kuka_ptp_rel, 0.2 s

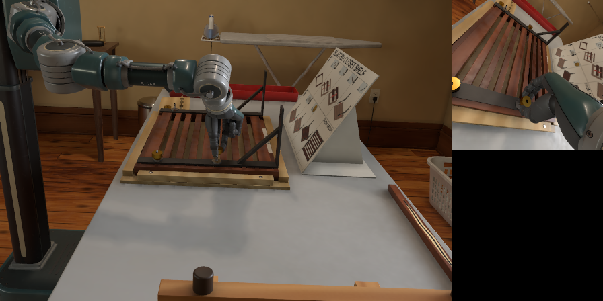R joints 74 59 -68 53 115 -86 -83, 579 -406 78, 1 0 -100, 26 97 0, 18, tips 16 31 124, 24 63 125, 6 64 125, -10 43 56, -22 42 51. Torso joints 616. Base. Camera 581 -1365 464, 2 93 -38, 100 0 5

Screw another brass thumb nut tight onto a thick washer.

PTP_REL {A1 -0.55, A2 0.53, A3 -1.35, A4 0.71, A5 1.00, A6 2.24, A7 0.64}
GRIP(2.3)
SET_torso({t1 1.0})
